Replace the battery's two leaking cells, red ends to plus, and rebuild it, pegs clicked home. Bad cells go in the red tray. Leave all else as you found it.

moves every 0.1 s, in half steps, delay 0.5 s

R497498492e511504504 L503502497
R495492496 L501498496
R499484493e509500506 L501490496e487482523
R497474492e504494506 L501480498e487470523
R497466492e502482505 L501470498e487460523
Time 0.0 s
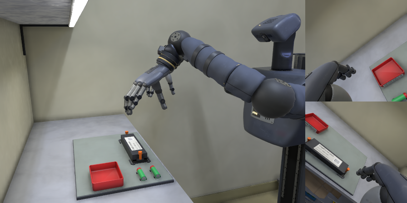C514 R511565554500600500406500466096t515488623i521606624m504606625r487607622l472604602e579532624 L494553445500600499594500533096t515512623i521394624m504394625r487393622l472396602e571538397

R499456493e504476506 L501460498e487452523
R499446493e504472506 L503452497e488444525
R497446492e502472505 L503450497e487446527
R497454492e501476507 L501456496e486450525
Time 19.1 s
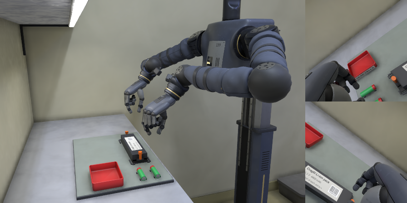C514 R479580530505599491407501464012t515528624i515565626m506544574r490540566l478539560e497539621 L499581467498600504595501530007t515469623i516436624m506456573r490460566l479461559e568531399

R503554449480490492500 L493540508i500498500
R503552467489494496500 L498522499501500503500
R504546480l500500499
R501528492
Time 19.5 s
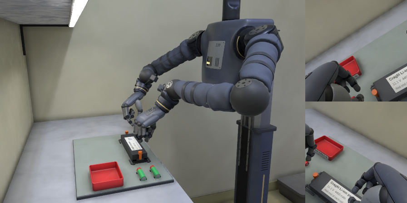C514 R480589513518594471412502453000t515535623i516557624m506544574r490540565l479539559e499547617 L490594478493599513595503530004t516467623i516438625m506456574r490460566l479461559e560540406

hold
R501502498
hold
R501504496
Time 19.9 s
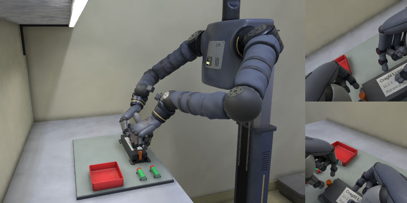C514 R481600502527587458416500446009t515530624i515563625m506544575r490540566l479539560e501553612 L487602482491598516595504530012t515473625i515434625m506456574r490460566l478461560e559545410

R501514498
R503526499
R503524499
R501518498
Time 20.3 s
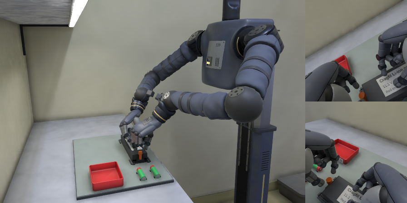C514 R481603501526587458416500446009t515530624i515563625m506544575r490540566l478539559e501555611 L487602482491598516595504530013t515473625i515434625m506456574r490460566l478461560e559545410

R500522500
R500526500
R502532501t498500501
R503536499t497500501
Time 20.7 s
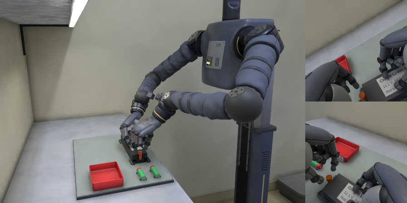C514 R481606501527587458416500446008t516530624i515563625m506544575r490540566l478539559e502556611 L487602482491598516595504530013t515473625i515434625m506456574r490460566l478461560e559545410

R504536500503502497500i499503501
Rt494498501i499504501
Ri498505501
Rt492497500
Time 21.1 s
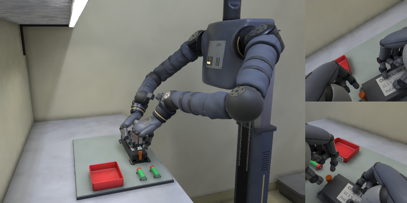C514 R481606501526586457416498446008t517530624i516562625m506544575r490540566l478539559e503556611 L488601482490598516595505530013t515473625i515434625m506456574r490460566l478461560e559545410

Rt492496500i498505501 L496508494
Rt491496500i498506501 L493522495
R504536501t490495501i498506502 L493536495499500497500
Ri498507502 L495540496
Rt489495501 L495536496
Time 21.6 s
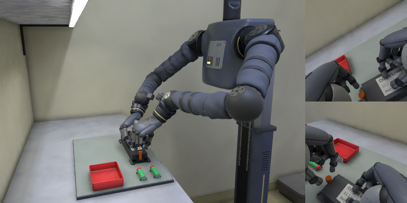C514 R481606501526586456416498446006t519532624i516562625m506544575r490540566l478539559e503557611 L488601482490598515595505530013t515473625i515434625m506456574r490460566l478461560e559545410

Rt489494500i498508502 L496524494
Rt488494500i498508502 L497512497
Ri498509502
Rt488494500 Lt501495500i500504500
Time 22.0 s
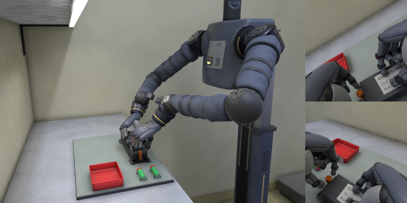C514 R481606501526586456415498447006t518532624i515561625m506544575r490540566l478539559e503557611 L487606482491599515595504530013t515473625i515434625m506456574r490460566l478461560e559547411

Rt488493500i498508501 Lt500494500
Rt488493500 Li500505500
Lt500495500i500505500
Rt487493500 Lt501495500i501505500
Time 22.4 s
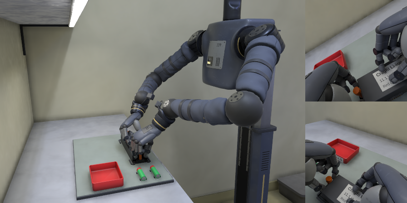C514 R481606500526586455415498447007t517531624i515563625m506544575r490540566l478539559e503557611 L487609482491598515595504530012t515473625i515434625m506456574r490460566l478461560e559549412

Ri498505500 Lt501495500i501505500
Rt487492500i498504500 Lt501495500i501506500
Lt500498500i500502500
Rt496501500i501495499m500500499r500500499 Lt501495498i501506498m500500499r500500499
